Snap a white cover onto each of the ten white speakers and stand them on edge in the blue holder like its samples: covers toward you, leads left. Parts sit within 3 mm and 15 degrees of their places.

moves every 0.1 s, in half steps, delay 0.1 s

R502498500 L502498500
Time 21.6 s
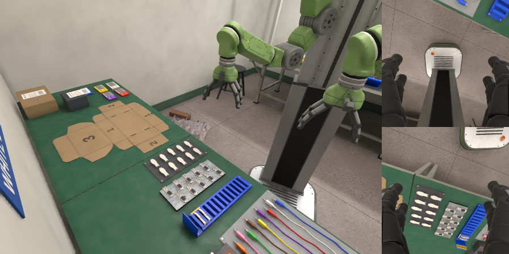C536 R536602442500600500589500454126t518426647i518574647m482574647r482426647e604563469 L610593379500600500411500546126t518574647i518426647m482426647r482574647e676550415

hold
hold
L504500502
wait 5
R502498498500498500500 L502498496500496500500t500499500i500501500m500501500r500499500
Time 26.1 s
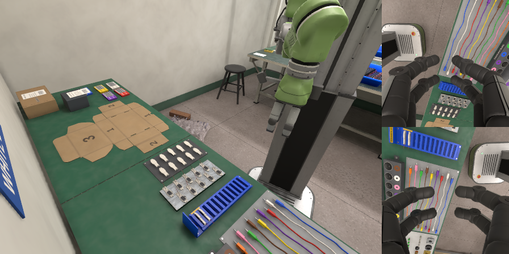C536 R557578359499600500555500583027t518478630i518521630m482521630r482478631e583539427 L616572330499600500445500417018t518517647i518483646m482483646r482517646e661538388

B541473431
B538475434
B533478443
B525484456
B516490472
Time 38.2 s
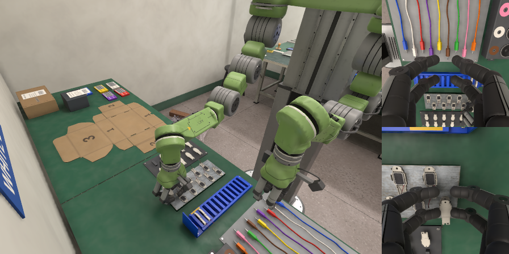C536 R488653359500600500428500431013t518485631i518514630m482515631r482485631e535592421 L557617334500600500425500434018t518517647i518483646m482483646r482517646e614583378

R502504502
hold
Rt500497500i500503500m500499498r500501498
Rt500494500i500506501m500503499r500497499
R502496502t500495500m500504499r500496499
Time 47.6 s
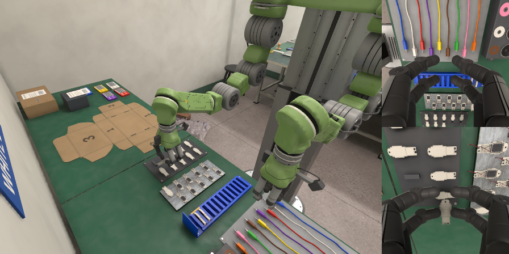C536 R483641390499600500559500419013t518485630i518514630m482515631r482485631e539598441 L557617334500600500425500434018t518517647i518483646m482483646r482517646e614583378

R524490457498594500500
R524492457498594500500
R524494459498596500500
R526494459498596500500
R523496461500592500500
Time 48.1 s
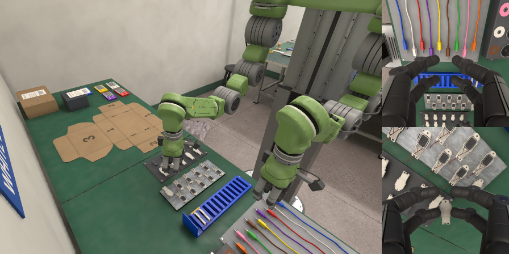C536 R489639379500600500476500403013t518485630i518514630m482515631r482485631e539598434 L557617334500600500425500434018t518517647i518483646m482483646r482517646e614583378

R520500468500576500500m500497499
R515502478498554500500
R507502489498530500500
hold
R502498502r500503498
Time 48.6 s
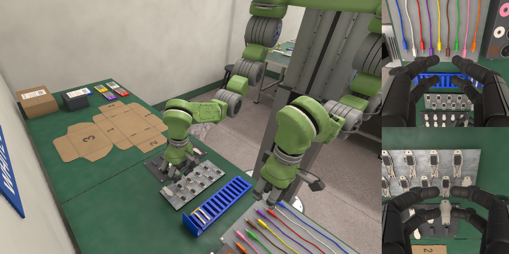C536 R494640371500600500426500433013t518485630i518514630m482515631r482485631e540599429 L557617334500600500425500434018t518517647i518483646m482483646r482517646e614583378

hold
R502500502
R506510497
R511524489
R514540486500502500500
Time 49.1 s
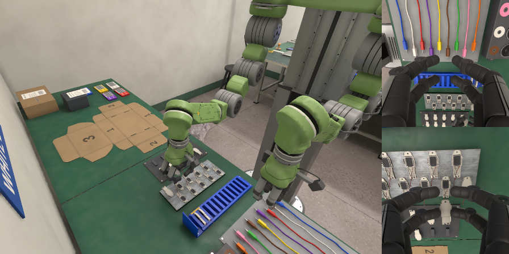C536 R494641371500600500425500434013t518485630i518514630m482515631r482485630e540599429 L557617334500600500425500434018t518517647i518483646m482483646r482517646e614583378

R514548486
R511542491
R506530497
R502522500m500497498
R502514502
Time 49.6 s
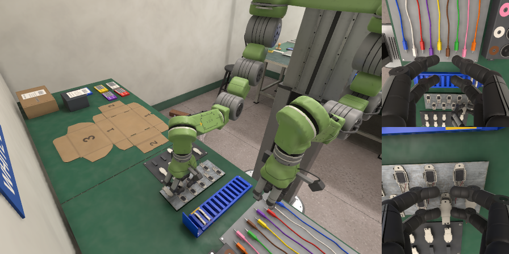C536 R497651367500600501425500434013t518485630i518514630m482515631r482485630e542602428 L557617334500600500425500434018t518517647i518483646m482483646r482517646e614583378

R502508502
R502504502
Rm500496498
Rt500497500i500503500m500500498r500500499
Rt500494500i500506500m500504498r500496499
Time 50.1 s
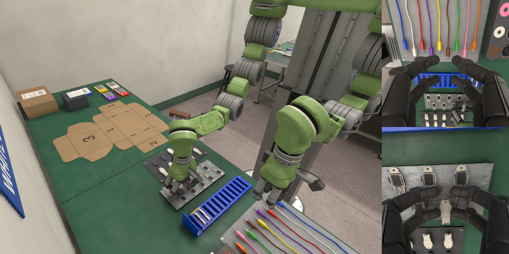C536 R497654367500600500425500434013t518485630i518514630m482515631r482485630e542603429 L557617334500600500425500434018t518517647i518483646m482483646r482517646e614583378

R500496502m500505499r500496499
Rr500495500
Rm500503501r500497501
Rm500502501
Rm500501501
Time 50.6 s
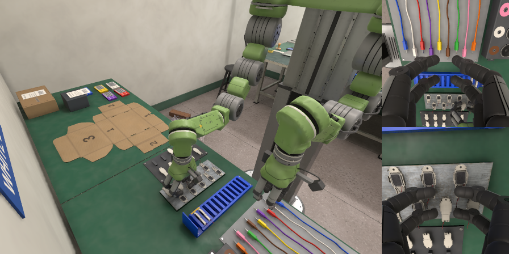C536 R497654367500600500425500434025t518479630i518520630m482520630r482480630e542602429 L557617334500600500425500434018t518517647i518483646m482483646r482517646e614583378

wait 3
R502496502
R502492502
R502488502
hold
hold
R502498502
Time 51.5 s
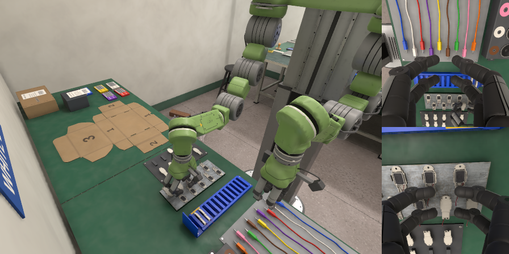C536 R497652367500600500425500434025t518479630i518520630m482520630r482480630e542602429 L557617334500600500425500434018t518517647i518483646m482483646r482517646e614583378

hold
R500498502t500503500i500498500m500498500r500503500
R493500511503502504500t500505500i500495500m500495500r500505500
R485500520509504509500t500505500
R483498526513504510500t500504500i500495500m500495500r500505500
R481498526513502510500i500495500m500495500r500505500
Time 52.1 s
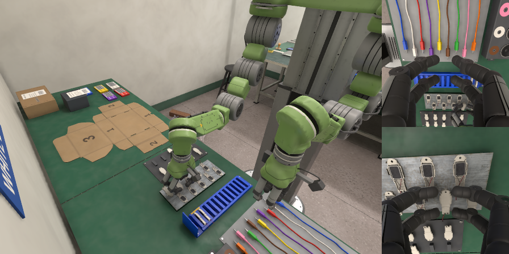C536 R494652370496600504424500436016t518484630i518516630m482516630r482484630e542602429 L557617334500600500425500434018t518517647i518483646m482483646r482517646e614583378

R481498524511502509500t500502500i500495500m500495500r500505500
R483500522511504509500t500503500i500495500m500495500r500505500
R490498515507502507500t500503500i500495500m500495500r500505500
R497498508t500504500i500495500m500495500r500505500
R500504502t500504500i500495500m500495500r500505500
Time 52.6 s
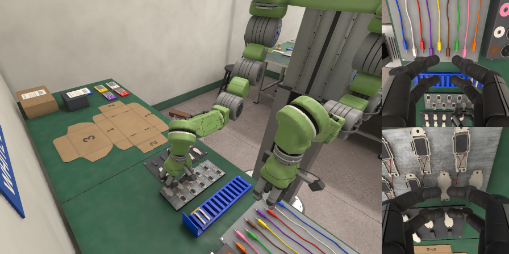C536 R490652375489599513422500437005t518488630i518509630m482509630r482491631e542602429 L557617334500600500425500434018t518517647i518483646m482483646r482517646e614583378

R502512502t500504500i500495500m500495500r500504500
R504518502t500504500i500497500
R505524505t500504500
R505534507
R507544509t500504497i500490495m500488492r500512492
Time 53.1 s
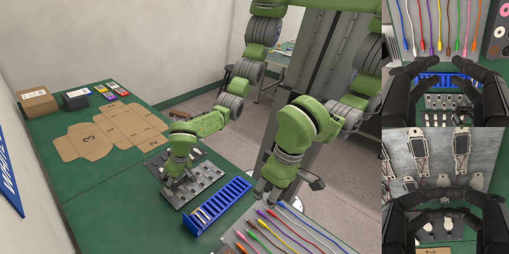C536 R490654375488599512422498437000t518494629i518505629m482506632r482493632e542602429 L557617334500600500425500434018t518517647i518483646m482483646r482517646e614583378

Rt500510493i500480487m500479483r500522483
Rt500515490i500473481m500473476r500528475
R503520510t500515492i500475483
R503504510r500526478
R501488506
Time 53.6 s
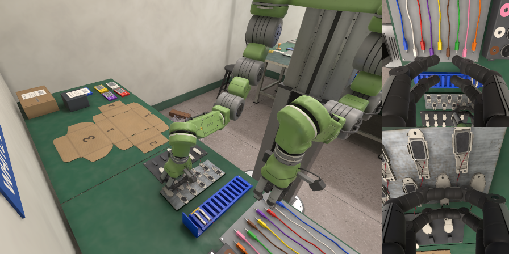C536 R490655375489599511422498437000t519494626i518505627m482505630r482495630e542603429 L557617334500600500425500434018t518517647i518483646m482483646r482517646e613583378

R499476508506494501500t500514491m500474478
R497460524504462497500t500508494i500484488m500483486r500518485
R495456542505426491500t500495500i500502497m500501496r500499496
R491466553506404487500t500485502i500516501m500515500r500485500
R489478555506398485500t500485503i500517502m500516502r500484501
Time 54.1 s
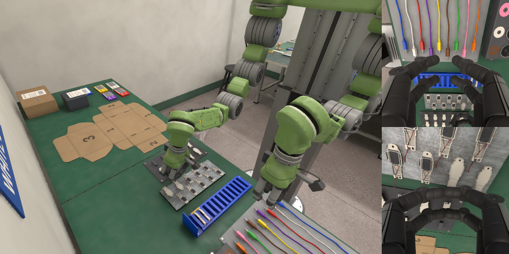C536 R489647381489599511450504414000t519492628i518505628m482506628r482494628e543603432 L557617334500600500425500434018t518517647i518483646m482483646r482517646e614583378

R487486555506398485500i500515503
R489488553506398487500
R489490553506396489500t500499500
R491492553506396489500
R491494555503398490500
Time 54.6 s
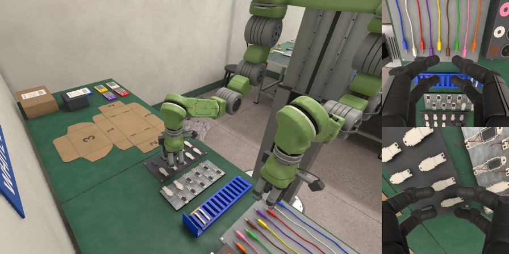C536 R485644395493600507541509409027t519478631i518521630m482521631r482479630e543603441 L557617334500600500425500434018t518517647i518483646m482483646r482517646e613583378

R489494555501398490500
R489496553501396492500
R489498553501396492500
R489500553501396494500
R489500553501396494500
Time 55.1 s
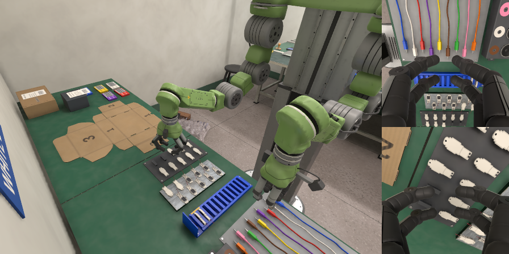C536 R482643408497600503598504480027t519478631i518522630m482521631r482479630e544601450 L557617334500600500425500434018t518517647i518483646m482483646r482517646e613583378

R489502553501396496500
R491506551499400496500
R492510543498420498500
R494512531498442498500
R498508516500468498500
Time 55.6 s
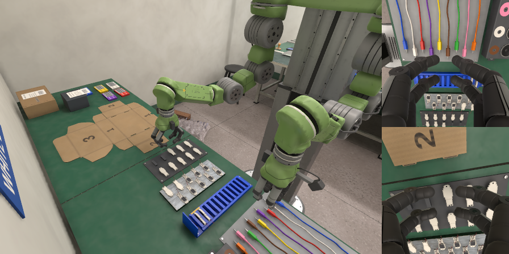C536 R479645421499600500581501559027t519478631i518522630m482521631r482479630e546599457 L557617334500600500425500434018t518517647i518483646m482483646r482517646e613583378

hold
Re504484502
hold
hold
R502522500
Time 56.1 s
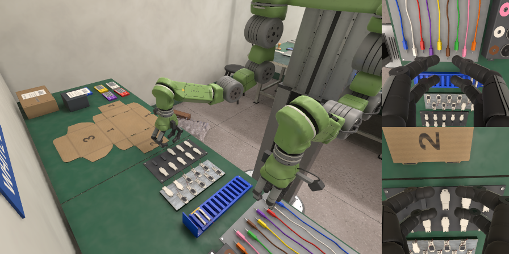C536 R479646422500600500575500566027t519478631i518522630m482521631r482479630e546597458 L557617334500600500425500434018t518517647i518483646m482483646r482517646e613583378

R502544500
R502546500500498502500
R502534500
R502520500
R502510500t500504500i500497500m500497500r500502500
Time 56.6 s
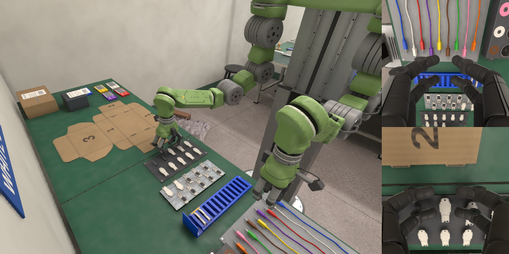C536 R479655422500600500574500567027t519478631i518522630m482521631r482479630e547601458 L556617334500600500425500434018t518517647i518483646m482483646r482517646e613583378

Rt500507500i500495500m500495500r500505500
Rt500506500m500495500
Ri500495500m500496500r500505500
Rt500500499i500497499m500496498r500503499
Rt500505496i500489494m500488493r500511494
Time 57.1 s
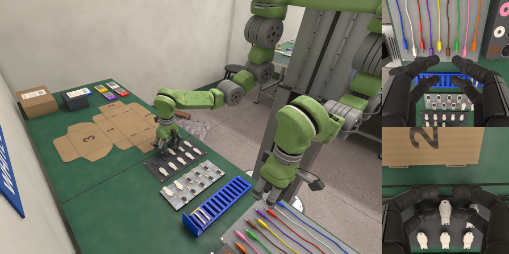C536 R479656422499600500574501567015t519485631i518516630m482516631r482484630e547602458 L557617334500600500425500434018t518517647i518483646m482483646r482517646e613583378

Rt500498500i500499500m500499500r500501500
Rt500503498i500493497m500491496r500509496
Rt500506497i500490495m500485492r500515492
hold
Rt500497503i500507504m500500501r500501501
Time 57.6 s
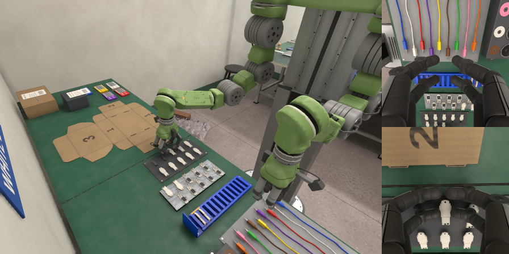C536 R479656422499600500574501567000t519490627i518505625m482515630r482485630e547602458 L557617334500600500425500434018t518517647i518483646m482483646r482517646e613583378

hold
hold
R502494502r500501500
R502486500500504500500
R507470491500522500500
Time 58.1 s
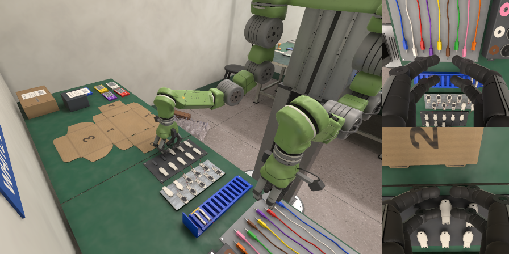C536 R479655422499600500575501567012t519486630i518514630m482515631r482485631e547602458 L557617334500600500425500434018t518517647i518483646m482483646r482517646e613583378

R513460479500542500500m500499499e497484492
R518458468500566500500e498488486
R523464461498584500500r500500499e498496484
R526474455498592498500e496500481
R524478455500594498500
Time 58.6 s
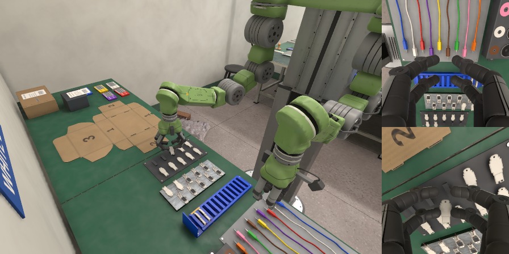C536 R483646415499600499598501519013t519485631i518515630m482515631r482485631e547600456 L557617334500600500425500434018t518517647i518483646m482483646r482517646e613583378

R524480457500596500500
R526484457498596500500
R526486455498596500500r500501499
R526486455500596498500m500499499r500501500
R526488457500594498500
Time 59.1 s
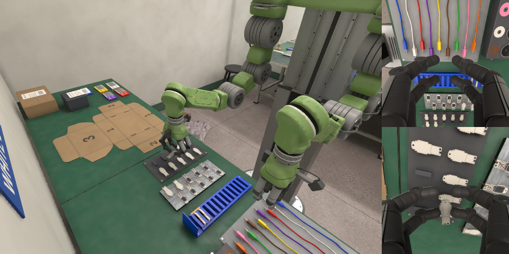C536 R489642402499600500577501437013t519485631i518515630m482515631r482485630e547601451 L557617334500600500425500434018t518517647i518483646m482483646r482517646e613583378

R524488457498594500500r500502500e499500478
R524490457498596500500e501496478
R526490457498596500500e501492476
R526492457498596500500m500498500e501492476
R526494455498594500500e501494476
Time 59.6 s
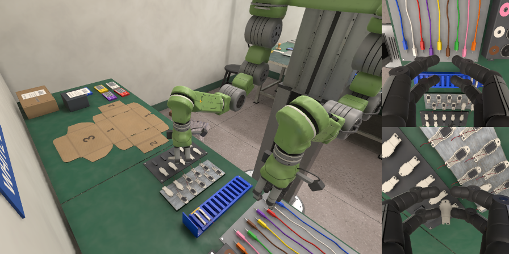C536 R496640391499600500502500400013t519485631i518515630m482515630r482485631e547601445 L557617334500600500425500434018t518517647i518483646m482483646r482517646e613583378

R526496455498594500500e501494474
R524498459500592498500r500502499
R519498466498576500500
R515502476498556500500
R509502489498530500500
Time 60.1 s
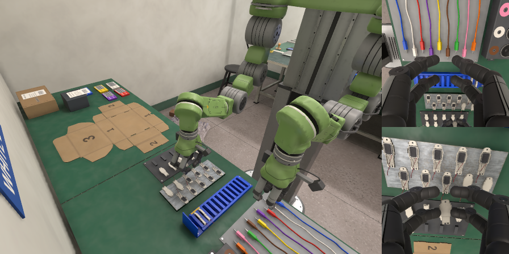C536 R502639380499600500431500427013t519485631i518515630m482515631r482485631e547600438 L557617334500600500425500434018t518517647i518483646m482483646r482517646e613583378

hold
hold
R502498502500500500500
hold
R504506499m500497498
R509518491r500502498
